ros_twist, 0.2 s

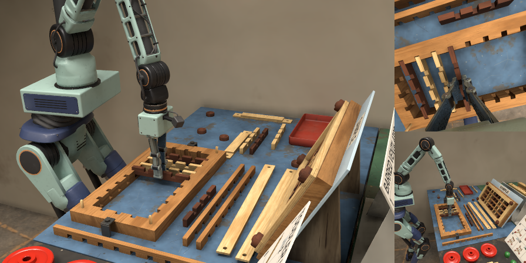R 386 -193 45, 0 0 -100, -12 -99 0, 11. Base. Camera 871 -1296 658, -29 88 -38, 95 30 -3

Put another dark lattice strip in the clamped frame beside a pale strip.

twist: {linear: {x: 0.000, y: 0.000, z: -0.032}, angular: {x: 0.00, y: 0.00, z: 0.00}}
gripper: {position: 0.000}
cmd_vel: {linear: {x: 0.000, y: 0.000}, angular: {z: 0.00}}
